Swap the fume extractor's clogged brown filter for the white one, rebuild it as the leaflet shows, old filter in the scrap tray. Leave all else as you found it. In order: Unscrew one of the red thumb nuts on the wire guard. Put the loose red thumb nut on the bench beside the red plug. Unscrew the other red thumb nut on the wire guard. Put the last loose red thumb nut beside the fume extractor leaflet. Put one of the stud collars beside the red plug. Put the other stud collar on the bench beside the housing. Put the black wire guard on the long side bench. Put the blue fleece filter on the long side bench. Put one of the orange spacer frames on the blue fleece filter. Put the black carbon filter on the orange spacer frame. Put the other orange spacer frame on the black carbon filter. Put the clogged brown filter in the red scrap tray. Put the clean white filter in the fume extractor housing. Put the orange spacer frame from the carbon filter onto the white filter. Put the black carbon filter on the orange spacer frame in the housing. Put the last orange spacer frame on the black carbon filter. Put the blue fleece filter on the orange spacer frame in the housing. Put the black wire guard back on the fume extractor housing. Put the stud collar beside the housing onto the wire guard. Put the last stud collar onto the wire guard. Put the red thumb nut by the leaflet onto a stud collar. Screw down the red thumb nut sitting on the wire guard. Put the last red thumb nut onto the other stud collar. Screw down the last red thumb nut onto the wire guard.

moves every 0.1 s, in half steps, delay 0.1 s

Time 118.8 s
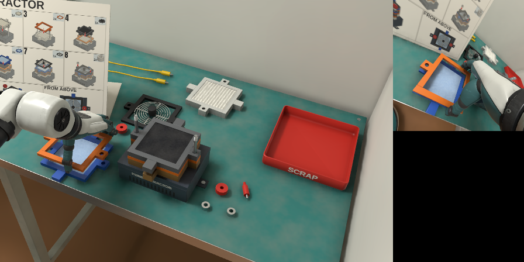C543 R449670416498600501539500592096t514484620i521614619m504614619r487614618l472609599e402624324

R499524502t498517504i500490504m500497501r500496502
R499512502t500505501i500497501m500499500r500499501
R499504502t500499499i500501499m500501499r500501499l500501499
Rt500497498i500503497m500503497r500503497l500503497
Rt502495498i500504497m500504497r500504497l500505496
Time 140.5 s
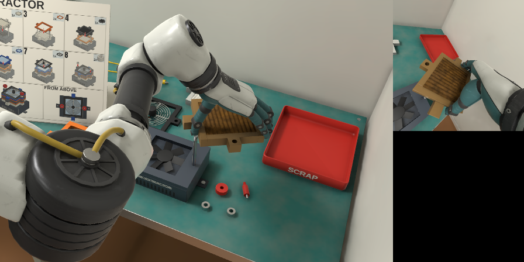C543 R526627396500600500598500518096t515485621i522615619m504614620r488614618l472608600e478573311

B492459549
B492457550
B491457551
B491456552
Rt497524503i500473506 B491455554
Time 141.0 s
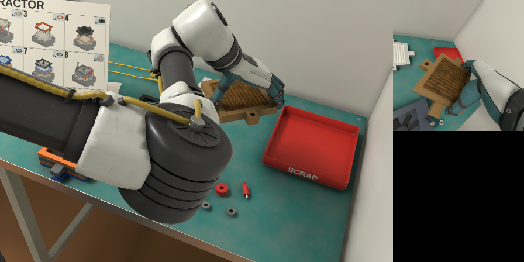C543 R535627415500600500594500535096t515485621i522615619m504614620r488614618l472608600e501573323

B491455553
B491456552
B491456551
B492459548
B492462545
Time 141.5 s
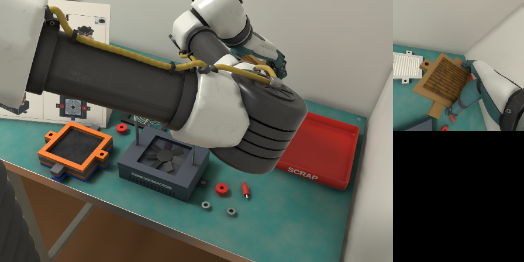C543 R539627436500600500586500552096t515484621i522614619m504614620r488614618l472608600e524573340

B493464542
B493468538
B494471534
B495476529
B495480524
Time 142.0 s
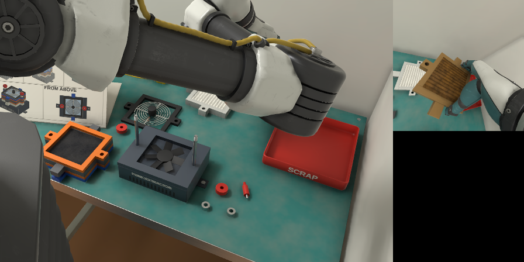C543 R540627453500600500578500563096t515484621i522614619m504614620r488614618l472608600e538573356

B496485519
Ri499473507r500490503 B497490512
B499494507
hold
hold
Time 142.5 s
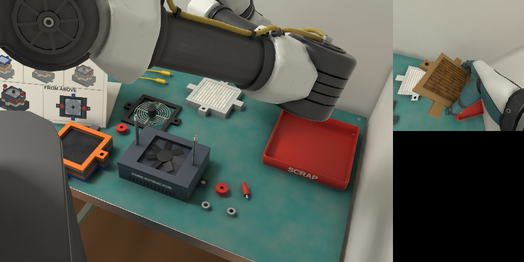C543 R539627459500600500574500567096t515484621i522614619m504614620r488614618l472608600e544573363

hold
hold
hold
R507498500500504500500
R519498501500510500500t498524503i500471506
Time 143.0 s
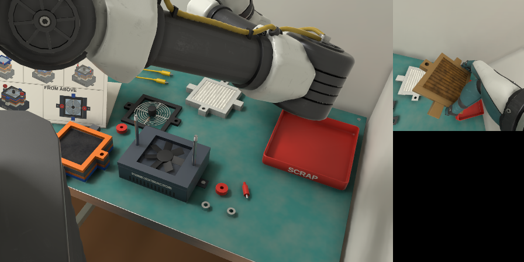C543 R539627459500600500574500567096t515484621i522614619m504614620r488614618l472608600e544573364

R538500502500520500500
R554500504500528500500
R568502504500534500500
R573502505501536498500
R575506502501538498500
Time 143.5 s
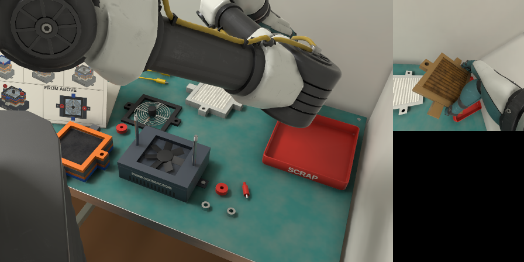C543 R552628460500600500587500550096t516484621i522614619m504614620r488613618l472608600e541578366

R571508497501538498500
R564512489500538500500
R558516480500538500500
R553522471501538498500
R548526461501538498500
